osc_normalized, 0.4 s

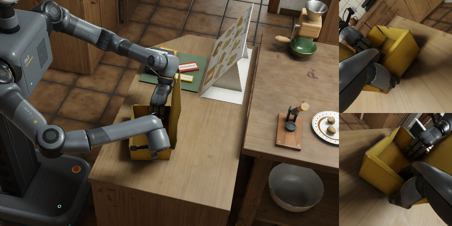R 630 -135 827, 4 -2 -100, -21 98 -3, 32, tips 17 32 124, 27 81 125, 6 81 124, -15 78 121. L 584 96 822, 4 -2 -100, 10 100 -2, 8, tips 18 -47 121, 26 -75 127, 6 -67 128, -14 -65 122. Base. Camera 861 -1196 2179, -12 69 -72, 98 21 4

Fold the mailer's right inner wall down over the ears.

[0.001, -0.001, -0.034, 0.000, 0.000, 0.000, 0.47, 0.000, 0.031, -0.012, 0.000, -0.022, 0.000, 0.000, -0.008, 0.000, -0.001, 0.008, -0.001, 0.000, 0.000, 0.000, 0.000, 0.000, 0.000, 0.92, 0.000, 0.000, 0.000, 0.000, 0.000, 0.000, 0.000, 0.000, 0.000, 0.000, 0.000, 0.000, 0.000, 0.000, 0.000]
